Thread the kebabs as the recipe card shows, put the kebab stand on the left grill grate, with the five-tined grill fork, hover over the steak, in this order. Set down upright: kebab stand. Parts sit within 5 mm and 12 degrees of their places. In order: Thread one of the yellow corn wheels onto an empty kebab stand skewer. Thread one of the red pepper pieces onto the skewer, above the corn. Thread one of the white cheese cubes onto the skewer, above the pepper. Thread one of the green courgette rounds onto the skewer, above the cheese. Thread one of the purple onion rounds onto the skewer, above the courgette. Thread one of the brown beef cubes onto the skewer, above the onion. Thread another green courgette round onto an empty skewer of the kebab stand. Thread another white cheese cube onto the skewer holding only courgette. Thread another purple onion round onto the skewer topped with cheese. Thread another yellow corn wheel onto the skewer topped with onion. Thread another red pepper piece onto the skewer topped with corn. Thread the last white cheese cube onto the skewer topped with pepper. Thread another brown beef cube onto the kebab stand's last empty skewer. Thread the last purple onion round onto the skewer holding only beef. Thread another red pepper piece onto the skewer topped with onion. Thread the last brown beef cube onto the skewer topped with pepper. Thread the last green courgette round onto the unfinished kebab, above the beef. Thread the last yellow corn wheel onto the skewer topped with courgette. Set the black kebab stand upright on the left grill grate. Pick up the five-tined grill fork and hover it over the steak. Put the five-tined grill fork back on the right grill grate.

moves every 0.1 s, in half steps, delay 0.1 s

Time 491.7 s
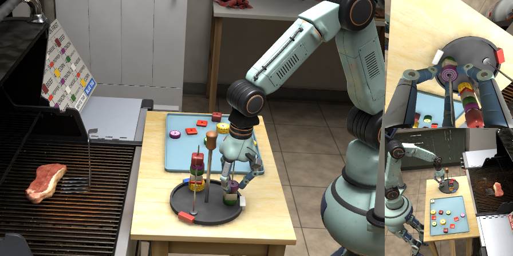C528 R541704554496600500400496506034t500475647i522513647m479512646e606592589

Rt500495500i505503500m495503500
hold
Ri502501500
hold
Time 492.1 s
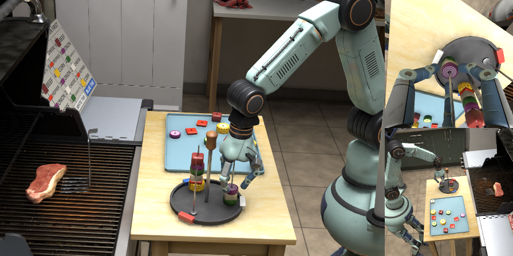C528 R541704554496600500400496506045t500470647i526515647m474515646e606592589

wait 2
R500486500t500496500i504502500m496502500
R500468500
R500446500
R500426500
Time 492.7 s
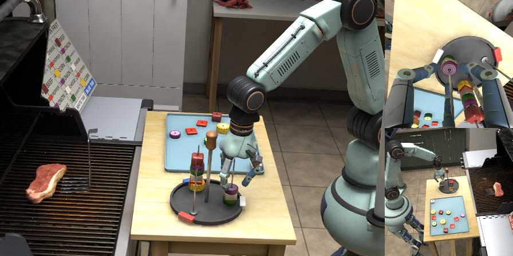C528 R541701554496600500400496506050t500467647i529516647m472517646e608591590

R501412501
R504410507
R509428524501498499500
R517456544501496499500
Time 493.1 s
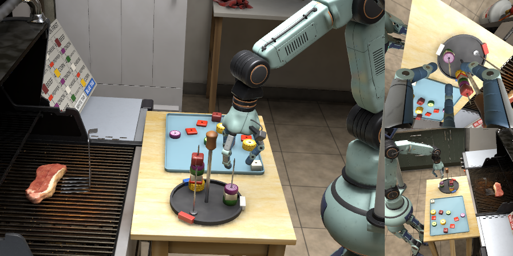C528 R542682555495600500400495506053t500466647i530517647m470517646e615588594

R525484567501494499500
R530506584500494497500
R530520593500494497500
R527526593501492499500
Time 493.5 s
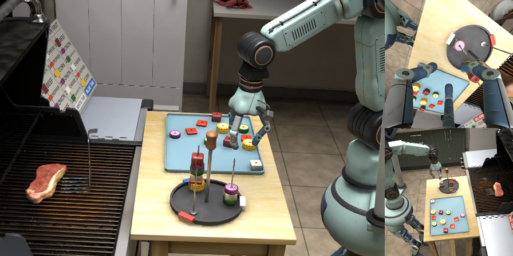C528 R547678569497600500400497502053t500466647i530517647m470517646e625586599

R524530593501492499500
R522534593501494499500
R520540591503494497500
R520542591503492497500
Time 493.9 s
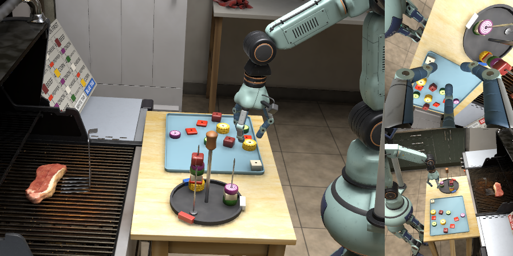C528 R552684589497600499400497496053t500466647i530517647m470517646e631585602

R519542590503492500500
R519542590503492500500
R520542591503494497500
R517542591503494497500
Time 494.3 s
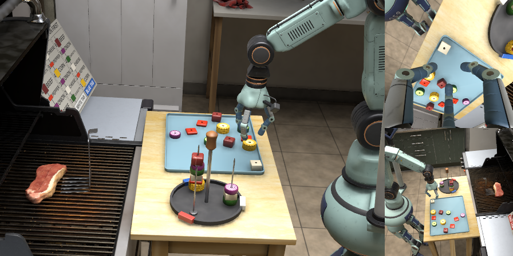C528 R556693609498600499400498490053t500466647i530517647m470517646e630585602

R516540587501494499500
R516534575501494499500
R511526555503494500500
R506518536
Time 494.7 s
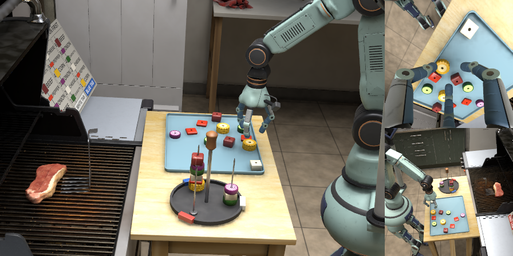C528 R560702628500600499401500486053t500466647i530517647m470517646e624586605

R502508517
hold
hold
hold
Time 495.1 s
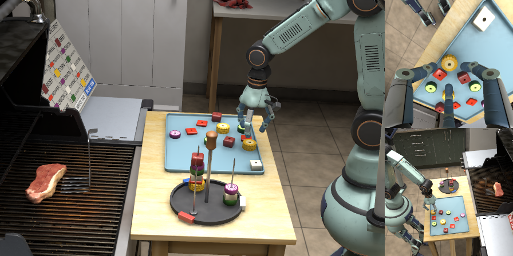C528 R561704632500600500401500484053t500466647i530517647m470517646e623586606

hold
R500512500
R501524499
R501536499
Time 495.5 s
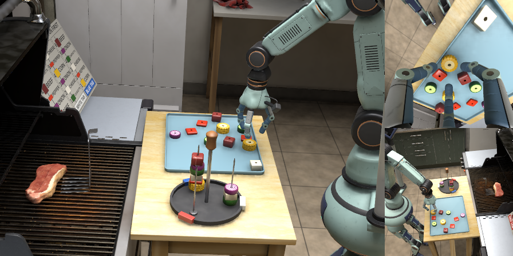C528 R561706632500600500401500484053t500466647i530517647m470517646e622587606

R500544500
R500540500
R500526500
R501514499
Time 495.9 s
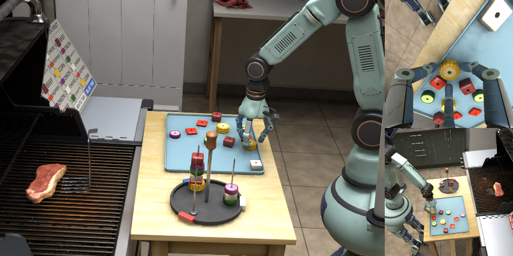C528 R561714632500600500401500484053t500466647i530517647m470517646e616588609

hold
R500500500
hold
Rt500506500i495497500m504498500
hold
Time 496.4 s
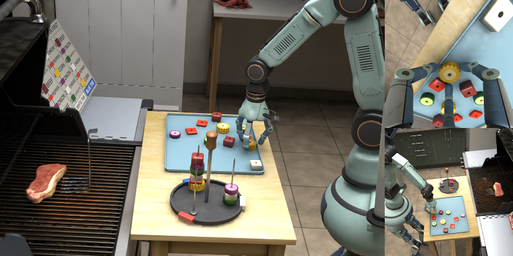C528 R561715632500600500401500484053t500466647i530517647m470517646e615589609

Ri495497500m504498500
Rt500506500i495497500m504498501
Rt500506500i495497500m504498501
Rt500501500i497499500m504497500
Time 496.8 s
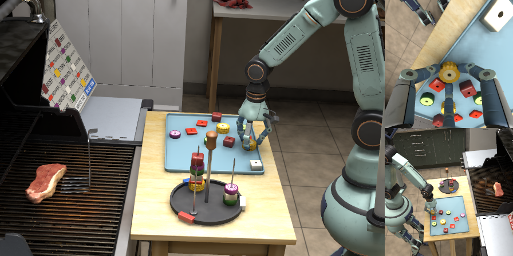C528 R561715632500600500401500484041t500473647i525514647m475515647e615589609

Rt500502499i497498499m502498499
Rt500506498i493495497m506496497
Rt500510497i489493495m510495496
Rt500510497i489493495m511495496
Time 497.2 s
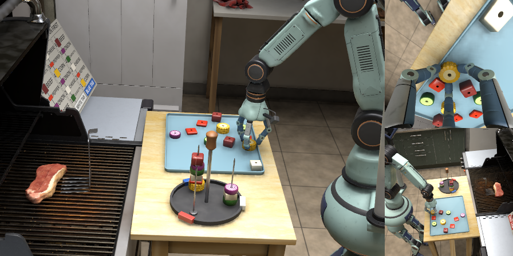C528 R561715632500600500401500484039t500474647i524514647m476514647e615589609

R500498500
R500486500
R500470500
R499448496
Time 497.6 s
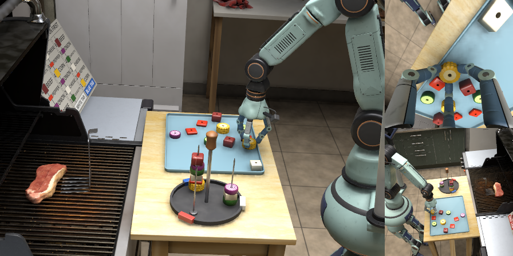C528 R561713632500600500401500484038t500474647i523514647m476514647e616589609

R497428489
R491424467500502500500
R485430443500504500500
R479444426500506500500
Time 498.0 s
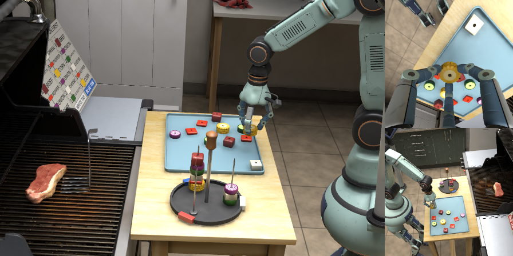C528 R560698627499600501401499485038t500474647i523514647m476514647e626586604

R477454414500508500500
R476458410499508501500
R476460410497506500500
R476460410497506500500
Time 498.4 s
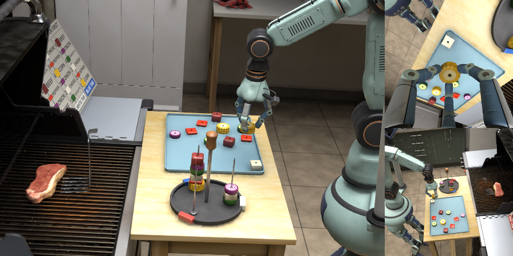C528 R555687609499600501400499491038t500474647i523514647m476514647e632585602

R476460410497508503500
R477460409497508503500
R477460409497508500500
R474460409497506500500
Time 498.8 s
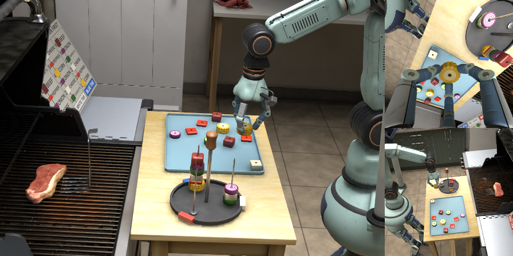C528 R550678589497600501400497496038t500474647i523514647m476514647e632585602

R474460409499506501500
R476462410499508501500
R476462413497508503500i490492495
R477464417497506503500
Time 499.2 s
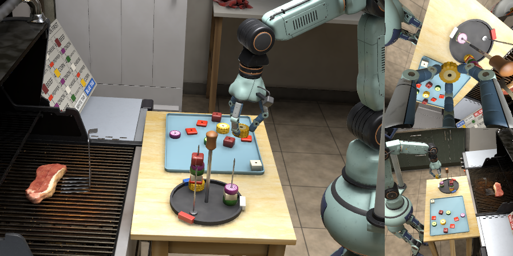C528 R545669569497600501400497502038t500474647i523514647m476514647e626585600

R481466424499506501500
R486476444
R491486464497502500500
R495494486
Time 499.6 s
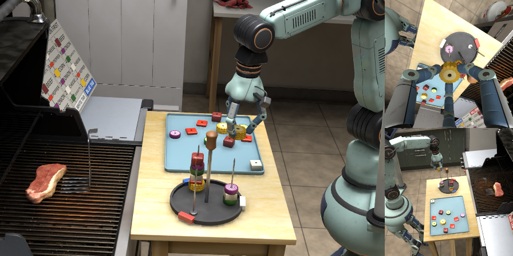C528 R541663555496600501400496506038t500474647i524514647m476514647e620587596

R499498496
hold
R500500500
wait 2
R501512501
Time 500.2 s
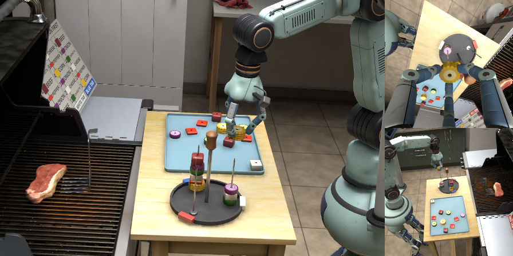C528 R541662554496600500400496506038t500474647i524514647m476514647e619587595

R501526501
R503546500
R503562500
R501560501
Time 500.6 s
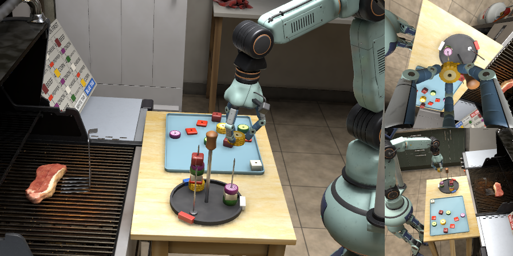C528 R541668554496600500400496506038t500474647i524514647m476514647e618587595

R500550500
R500540500
R500538500
R500548500
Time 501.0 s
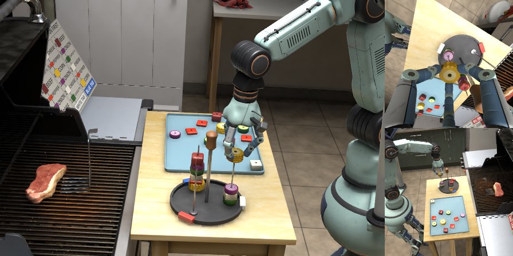C528 R541680554496600500400496506038t500474647i524514647m476514647e616588593

R501562501
R501568501
R500564500
R500550500
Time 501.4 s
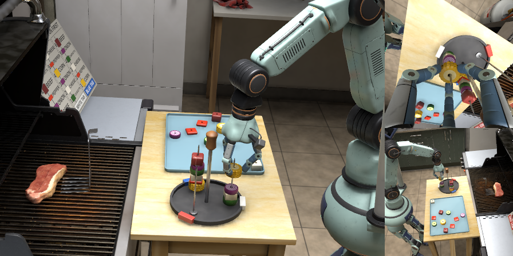C528 R542692554496600500400496506038t500474647i524514647m476514647e611590591

R500532500
R503516500
hold
R500500500
